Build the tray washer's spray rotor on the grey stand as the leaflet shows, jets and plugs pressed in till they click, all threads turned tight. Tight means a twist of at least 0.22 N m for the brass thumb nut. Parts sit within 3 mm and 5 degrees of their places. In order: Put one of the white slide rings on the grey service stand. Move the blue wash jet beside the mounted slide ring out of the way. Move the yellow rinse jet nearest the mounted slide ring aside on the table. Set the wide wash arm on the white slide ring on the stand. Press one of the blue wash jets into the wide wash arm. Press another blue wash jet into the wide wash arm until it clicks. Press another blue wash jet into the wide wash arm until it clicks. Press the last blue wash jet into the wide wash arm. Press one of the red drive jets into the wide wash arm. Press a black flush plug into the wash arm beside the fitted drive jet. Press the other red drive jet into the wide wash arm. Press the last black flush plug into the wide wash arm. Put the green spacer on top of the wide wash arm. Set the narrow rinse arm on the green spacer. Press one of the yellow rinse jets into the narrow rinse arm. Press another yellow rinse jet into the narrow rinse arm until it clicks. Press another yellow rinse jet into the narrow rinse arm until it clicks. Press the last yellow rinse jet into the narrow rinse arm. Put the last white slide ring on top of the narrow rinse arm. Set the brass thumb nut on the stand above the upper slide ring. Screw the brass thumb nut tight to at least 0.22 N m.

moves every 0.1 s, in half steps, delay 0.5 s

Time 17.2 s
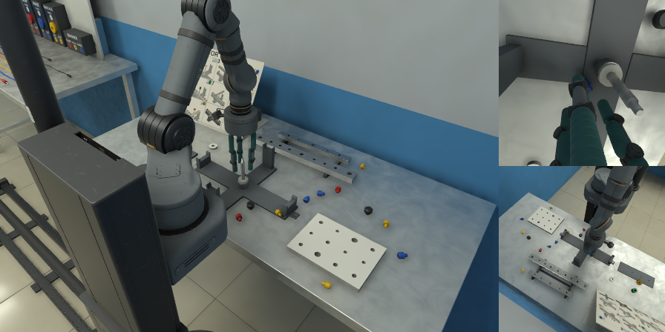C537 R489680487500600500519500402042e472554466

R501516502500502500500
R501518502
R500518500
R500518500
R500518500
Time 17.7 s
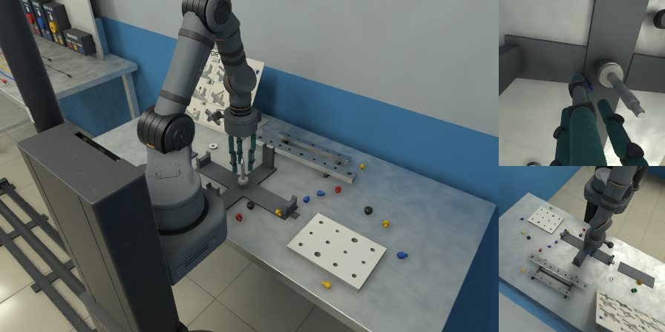C537 R489681487500600500519500402041e473555466

R498512501
R498508501500500500478
R500504500
hold
hold
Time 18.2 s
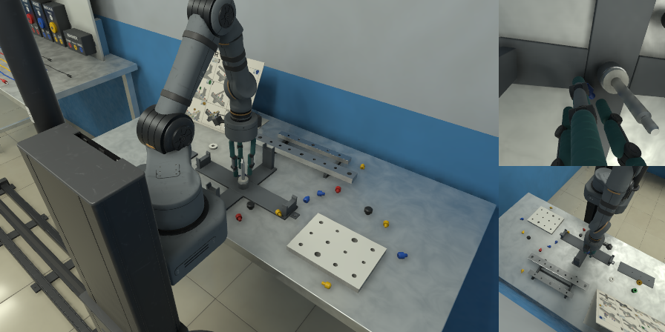C537 R489686487500600500518500402037e475558470

hold
hold
hold
hold
hold
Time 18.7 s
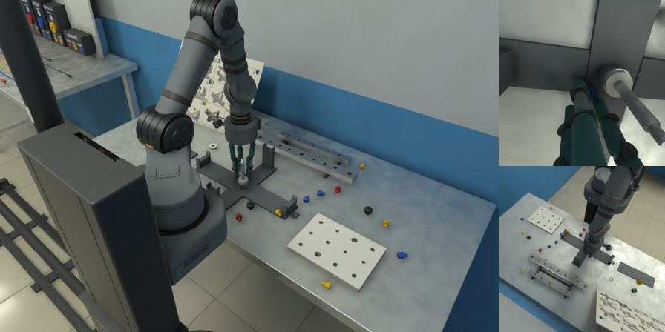C537 R489688487500600500518500402029e476560471

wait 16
R500494500
R500486503
R499476511
R497472528
R493484562
R490500593
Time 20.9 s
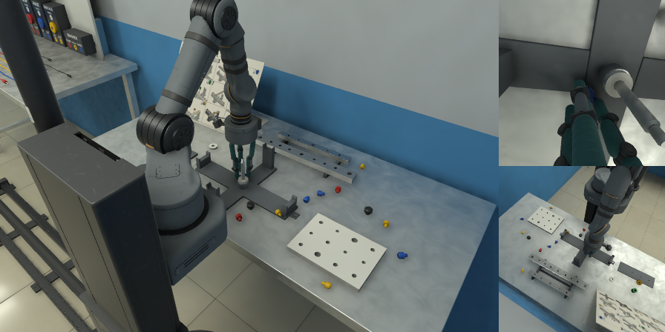C537 R489688487500600500518500402028e476559471

R490518596
R490526580
R494524551
R499516524
R501508507
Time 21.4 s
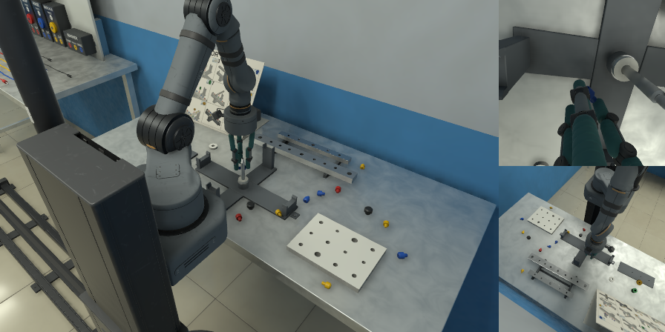C537 R489683494500600500518500402028e472558471

hold
hold
R500500500
hold
hold
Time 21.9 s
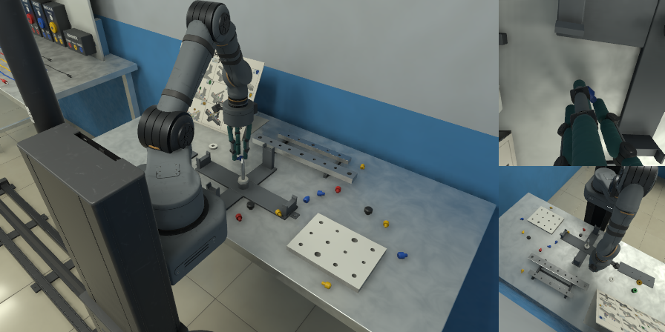C537 R487688513500600500518500402028e472567482

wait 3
R500504500
R500508500
R500508500
hold
R500504500
R500504500
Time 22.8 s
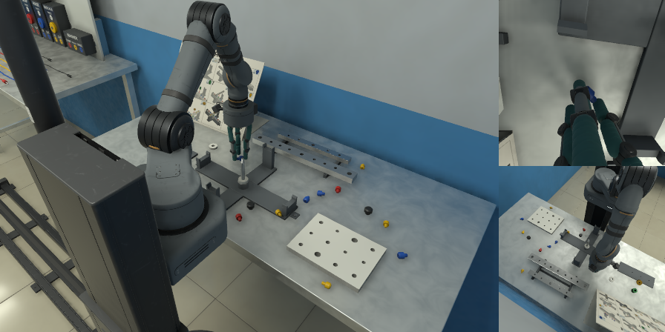C537 R487688512500600500518500402028e472567482

R500504500
R500504500
R500506500
R500500500
hold
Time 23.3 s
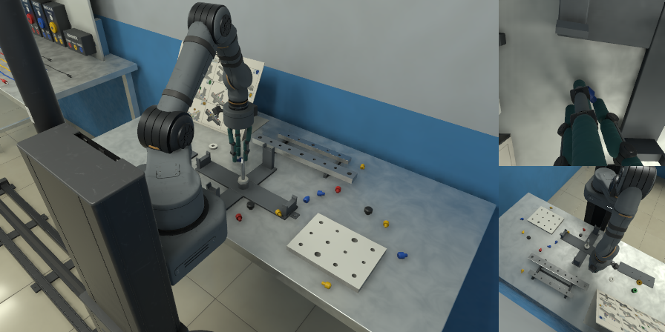C537 R487690512500600500518500402028e472568483

hold
hold
hold
hold
hold
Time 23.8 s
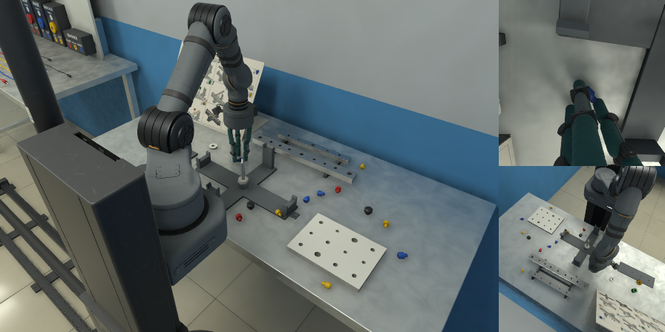C537 R487690513500600500518500402028e472568483

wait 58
R500500500500500500510
hold
hold
hold
hold
R500494500
R500488500500500500506
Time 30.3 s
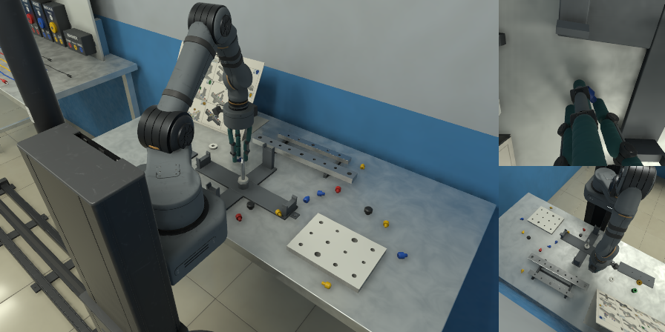C537 R487690512500600500518500402030e472568483

R502474499500496500500
R502456496500488500500
R505434483500472500500
R512416467500454500500
R521416447500444500500
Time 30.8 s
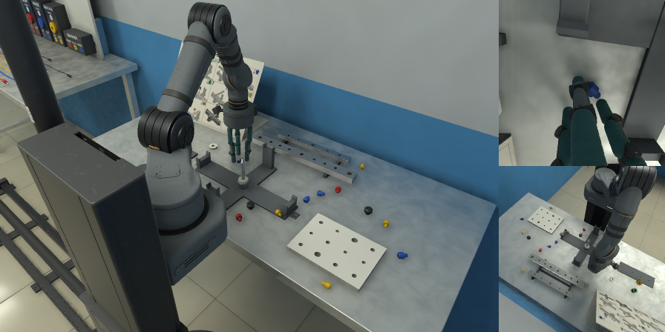C537 R487689512500600500518500402038e472567483

R529424431500440500500
R533440417498440501500
R537452409497440500500
R538466403497440500500
R540478399497440500500
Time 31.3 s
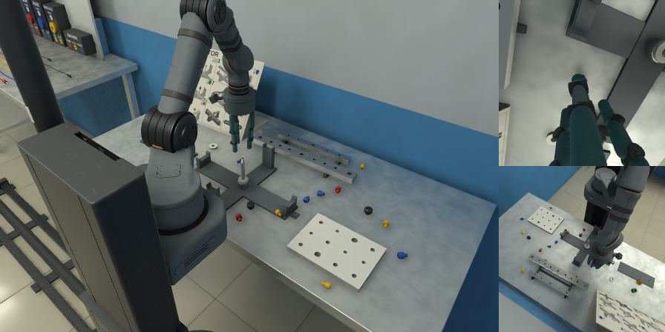C537 R489672508500600501543501410044e470557474

R541492398497440500500
R541502398497440500500
R539512405497444500500e519494459
R534518414497450500500e518498478
R530524422497454500500e517502496
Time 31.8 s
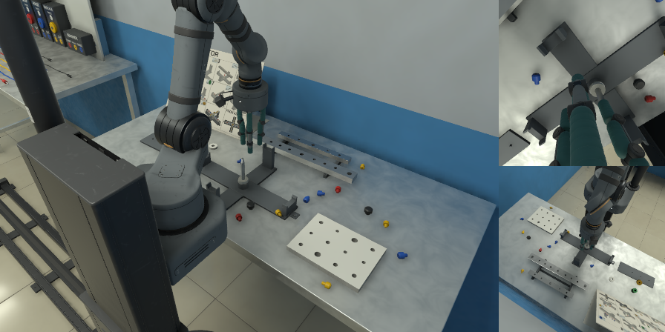C537 R498659484500600501585500447044e470545452

R531536424497452500500e527510509
R530548425497448500500e545516508
R526558433496450498500e561522502
R521564447497454497500e567530497
R514552466499464498500e553526496
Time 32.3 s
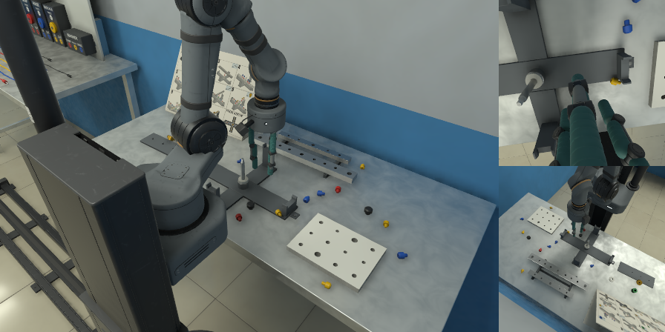C537 R508661458500600502600500496044e474542438

R506532482497480500500e528520500
R502514493497492500500
R499504498499498498500
hold
hold
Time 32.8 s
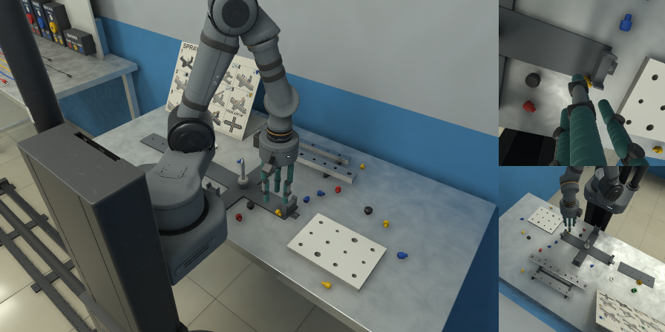C537 R514675441500600501592500540044e488547438

R500510500500500500492
R498518501
R498526501e514520504
R498530501497502500500e510526510
R497528500e513522507
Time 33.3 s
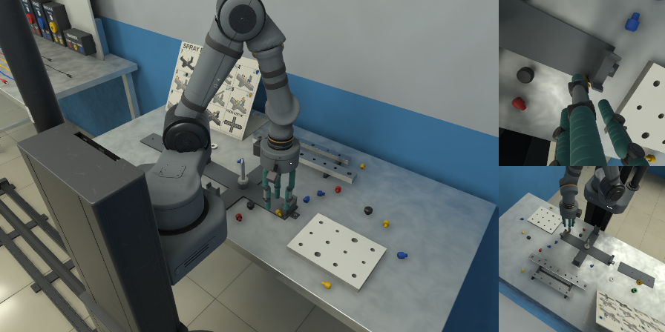C537 R515678440500600501589500546044e492550438

R500520500e508516504
R502516499e506512501
R500514500e504512502
R497512500
R500508500500500500478
